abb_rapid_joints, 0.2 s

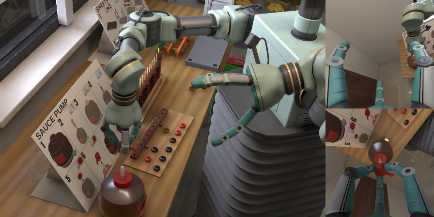R joints 93 4 -82 75 -132 120 65, 534 44 269, 3 2 -100, -82 58 -1, 23, tips 0 -18 146, 18 11 146, -17 10 146. L joints 105 69 -45 143 -132 105 -67, 414 255 556, 90 -25 -37, -29 -95 -7, 142, tips 0 82 147, 71 -41 147, -71 -41 147. Torso joints 397. Base. Camera 727 860 1079, -27 -73 -63, -95 30 6
T_ROB_R: MoveAbsJ [92.8,4.0,-81.7,75.1,-132.1,120.4,65.4], vmax, fine, tool0;
T_ROB_R: g_MoveTo 23.3;
T_ROB_R: Set_thumb [0.0,-17.9,145.7];
T_ROB_R: Set_index [17.9,10.6,146.2];
T_ROB_R: Set_middle [-17.4,10.4,146.0];
T_ROB_L: MoveAbsJ [104.8,69.1,-44.9,143.0,-131.8,104.7,-67.1], vmax, fine, tool0;
T_ROB_L: g_MoveTo 142.1;
T_ROB_L: Set_thumb [0.0,82.0,146.6];
T_ROB_L: Set_index [71.1,-41.1,146.5];
T_ROB_L: Set_middle [-71.1,-41.0,146.5];
Set_torso [397.1];
Set_base [0.0,0.0,0.0];

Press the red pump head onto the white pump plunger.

T_ROB_R: MoveAbsJ [91.3,0.3,-83.1,69.4,-132.0,119.5,64.3], vmax, fine, tool0;
T_ROB_R: g_MoveTo 7.9;
T_ROB_R: Set_thumb [0.0,-6.5,140.5];
T_ROB_R: Set_index [0.7,1.4,137.9];
T_ROB_R: Set_middle [-1.1,1.4,137.6];
T_ROB_L: MoveAbsJ [104.9,68.9,-44.9,143.0,-131.9,104.7,-67.0], vmax, fine, tool0;
